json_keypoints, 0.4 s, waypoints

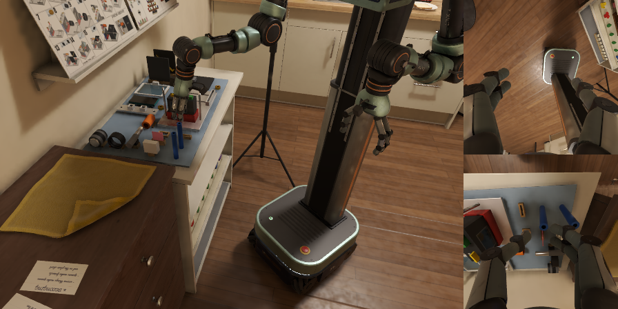R 528 -277 161, 11 -12 -99, 75 67 0, 30, tips 0 -24 146, 12 23 147, -12 23 147. L 253 253 254, 0 0 -100, 0 -100 0, 100, tips 0 60 146, 12 -58 147, -12 -58 147. Base. Camera 997 613 789, -48 -61 -63, -80 61 2
{"right": {"points": [514.3, -262.4, 278.9, 509.3, -293.8, 160.5, 546.3, -260.8, 160.6], "thumb": [0.0, -24.0, 145.7], "index": [11.5, 23.0, 146.7], "middle": [-11.5, 22.6, 146.6]}, "left": {"points": [253.2, 252.9, 373.6, 252.9, 192.9, 253.6, 252.8, 313.1, 253.6], "thumb": [0.0, 59.5, 145.7], "index": [11.5, -57.8, 146.8], "middle": [-11.5, -57.8, 146.8]}, "base": [0.0, 0.0, 0.000]}

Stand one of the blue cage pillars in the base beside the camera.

{"right": {"points": [516.4, -259.0, 277.9, 511.4, -290.2, 159.5, 548.6, -257.0, 159.7], "thumb": [0.0, -23.5, 145.7], "index": [11.5, 22.6, 146.6], "middle": [-11.5, 22.5, 146.6]}, "left": {"points": [252.6, 252.1, 373.9, 252.4, 192.0, 253.9, 252.4, 312.4, 254.0], "thumb": [0.0, 58.7, 145.3], "index": [11.5, -57.7, 147.0], "middle": [-11.5, -57.7, 147.0]}}
